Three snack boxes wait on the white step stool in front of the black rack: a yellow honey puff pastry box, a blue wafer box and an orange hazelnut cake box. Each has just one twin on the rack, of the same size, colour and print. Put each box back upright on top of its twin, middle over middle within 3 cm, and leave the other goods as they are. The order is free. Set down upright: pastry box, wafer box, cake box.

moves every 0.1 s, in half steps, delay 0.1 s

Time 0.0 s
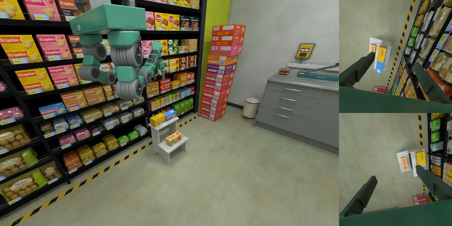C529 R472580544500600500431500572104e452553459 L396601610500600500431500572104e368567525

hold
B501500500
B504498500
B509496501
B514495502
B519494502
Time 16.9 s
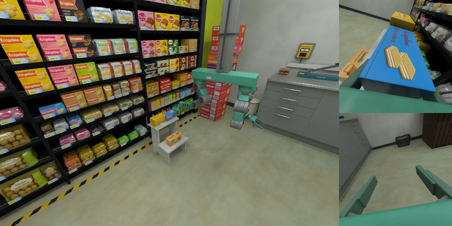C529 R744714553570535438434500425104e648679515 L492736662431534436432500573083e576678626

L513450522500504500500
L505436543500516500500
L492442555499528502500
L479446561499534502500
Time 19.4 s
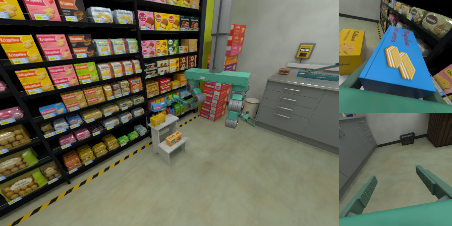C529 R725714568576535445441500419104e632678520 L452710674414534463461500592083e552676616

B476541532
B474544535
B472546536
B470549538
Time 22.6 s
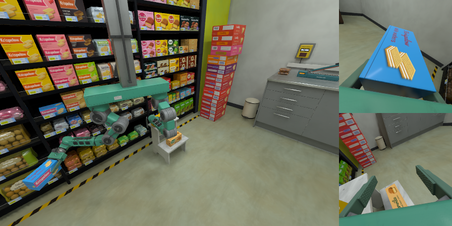C529 R496714587586534537540500408104e490678484 L265710407487534407401500514083e366676464

B486526520
B488521517
B490517513
B492513510
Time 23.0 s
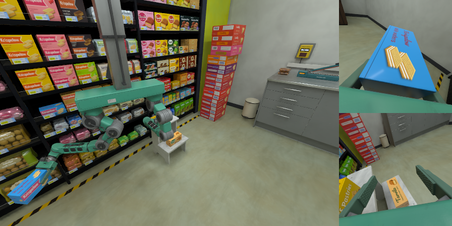C529 R483715581584534542545500411104e484678478 L263709388493534406400500508083e362676452

B495509507
B497505504
hold
hold
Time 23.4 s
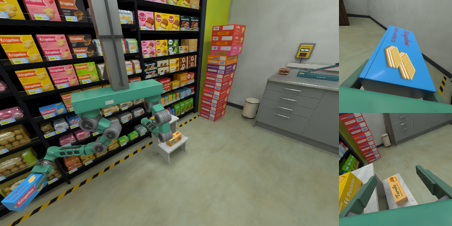C529 R480715579583534544546500411104e483678477 L263709382494534406400500506083e361676449

hold
hold
hold
R498534495500498500500e507512498 Le500498500
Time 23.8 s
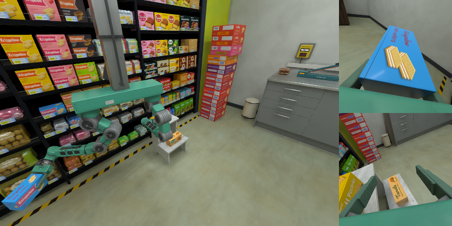C529 R480714580583534544546500411104e483678477 L264710383494534406400500506083e361676449

R497568490500494500500
R497594486500492500500
R495600485500492500500
R492608486500492500500
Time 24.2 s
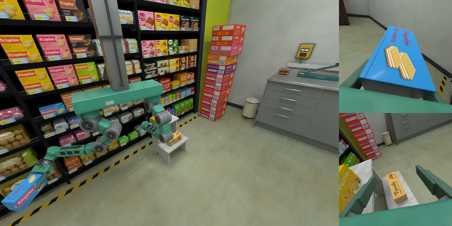C529 R480729578581534547550501413104e485682477 L264710383494534406400500506083e361676449

R492608488500492500500
R489606489500490500500
R488608491499490502500
R488608493499490502500
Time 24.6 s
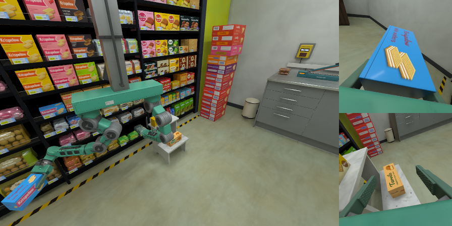C529 R478751575579533552555500417104e485687482 L264710383494534406400500506083e361676449

R485608494499490502500
R483606500499488502500
R483606506497486501500
R482608513497484501500
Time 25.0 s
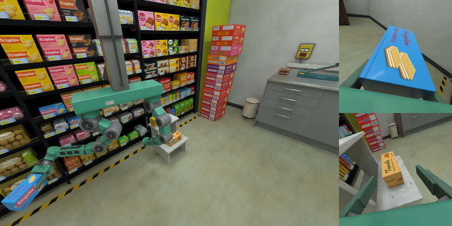C529 R475774575574533558561501421104e481694490 L264710383494534406400500506083e361676449

R488602519499484502500
R516584536499488502500
R543560551
R551536552
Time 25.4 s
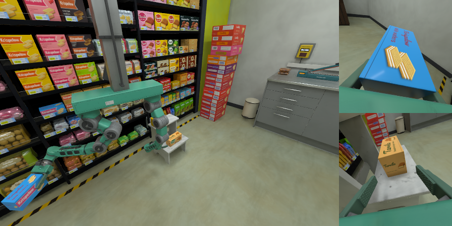C529 R476793581569533565568500427104e470699495 L264710383494534406400500506083e361676449

R548516544499498502500
R529504526
hold
hold
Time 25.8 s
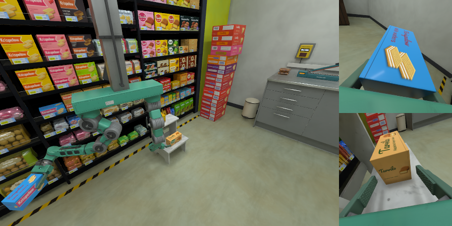C529 R483797588568534565569501428104e465700495 L264710383494534406400500506083e361676449

hold
hold
hold
hold
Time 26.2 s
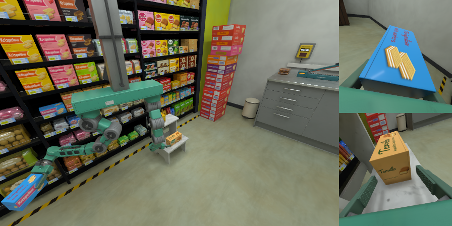C529 R483797588568534565569501428104e465700495 L264710383494534406400500506083e361676449

R500498500
R499498502
hold
hold
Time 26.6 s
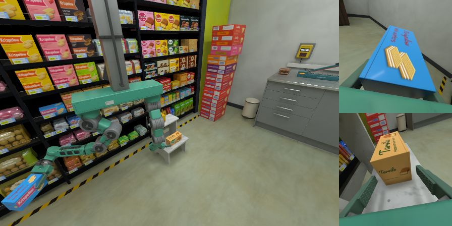C529 R483797589568534565569501428104e465700495 L264710383494534406400500506083e361676449

hold
R519502518
R540502536
R550502549
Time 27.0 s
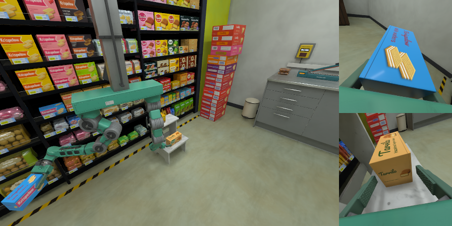C529 R487797592568534565569501428104e463701496 L264710383494534406400500506083e361676449

R550502549500500500475
R545502545
R540502536
R524502520
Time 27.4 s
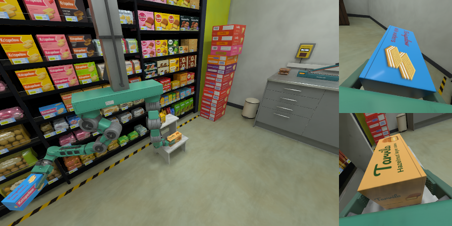C529 R497797602568534565569501428104e458702501 L264710383494534406400500506083e361676449

hold
hold
hold
hold
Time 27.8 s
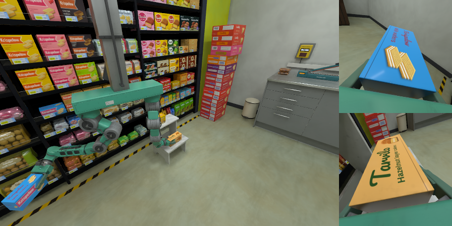C529 R498797602568534565569501428104e458702502 L264710383494534406400500506083e361676449

hold
hold
hold
hold
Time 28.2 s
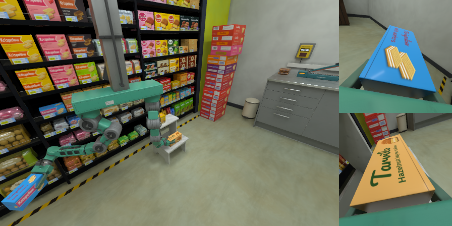C529 R498797603568534565569501428084e458702502 L264710383494534406400500506083e361676449

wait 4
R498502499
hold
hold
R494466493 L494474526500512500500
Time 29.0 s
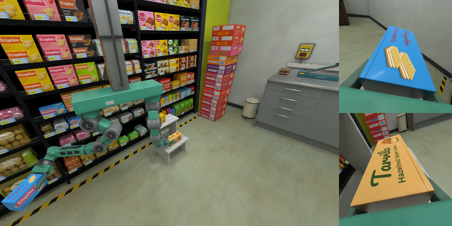C529 R498797603568534565569500428083e458702502 L264710383494534406400500506083e361676449

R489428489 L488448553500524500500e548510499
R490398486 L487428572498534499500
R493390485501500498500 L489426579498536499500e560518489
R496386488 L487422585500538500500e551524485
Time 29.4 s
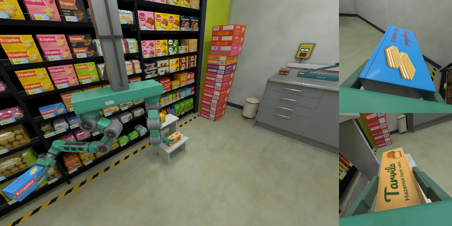C529 R496779600568535565569500428085e460697486 L262697396474534410404501527083e372677448

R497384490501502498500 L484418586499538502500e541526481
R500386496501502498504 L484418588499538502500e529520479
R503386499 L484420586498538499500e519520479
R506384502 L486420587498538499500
